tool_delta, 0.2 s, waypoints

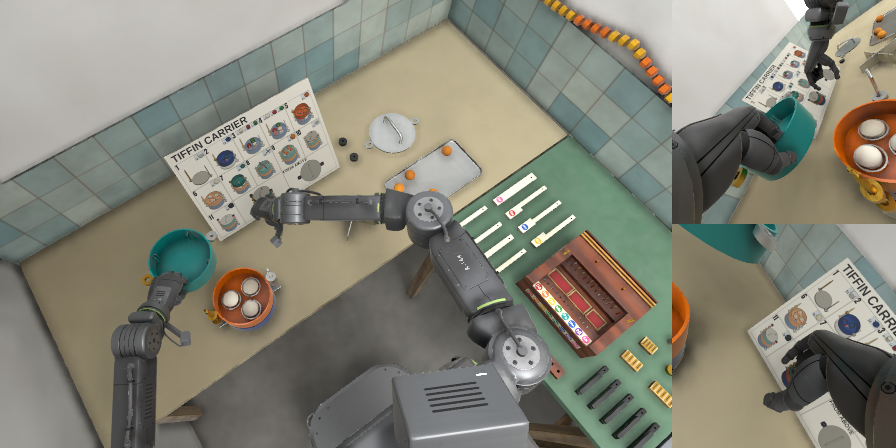R -180 1094 444, 0 100 -1, -86 0 51, 30, tips 13 10 105, 13 69 106, 5 37 63, -8 34 55, -17 33 50. L -349 1018 250, 2 97 26, -11 26 -96, 0, tips 14 -32 104, 17 -44 105, 4 -42 104, -10 -50 103, -23 -47 91. Base. Camera 2026, 0 93 37, 100 0 0

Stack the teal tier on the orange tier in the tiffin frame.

R500500500500500500499t500500500i500501500m500500499r500500500l500500500 L566524487501503506500t500480492i499515494m500503499r500503499l500501500 B500500500
